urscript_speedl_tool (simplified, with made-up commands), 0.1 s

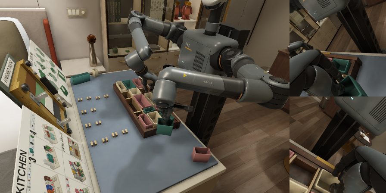R 64 518 829, 0 100 0, 94 0 34, 15, tips 17 32 123, 25 63 124, 6 63 125, -13 40 63. L 127 491 563, 1 100 2, -23 3 -97, 0, tips 17 -38 123, 24 -54 125, 6 -52 124, -14 -42 56. Base. Camera 632, 4 56 83, 100 -7 0

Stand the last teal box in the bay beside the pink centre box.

right: speedl(in_tool([0.072, -0.110, -0.004, 0.01, -0.01, 0.70]), a=5)
right: rq_move(216)
right: set_thumb([0.000, 0.000, 0.000])
right: set_index([0.000, 0.000, 0.000])
right: set_middle([0.000, 0.000, 0.000])
right: set_ring([0.000, 0.000, 0.000])
left: speedl(in_tool([-0.116, -0.202, -0.002, 0.01, 0.03, 0.59]), a=5)
left: rq_move(254)
left: set_thumb([0.000, 0.000, 0.000])
left: set_index([0.000, 0.000, 0.000])
left: set_middle([0.000, 0.000, 0.000])
left: set_ring([0.000, 0.000, 0.000])
set_base([0.000, 0.000, 0.00])
